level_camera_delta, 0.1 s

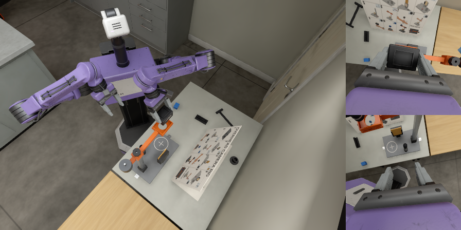R -232 782 451, 36 89 -28, -62 0 -79, 60. L 1 767 418, 38 88 -29, -62 0 -79, 76. Base. Camera 1166, 5 88 47, 100 -5 0

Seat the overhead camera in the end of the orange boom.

R501500500 L497518499500497500490 B500500500
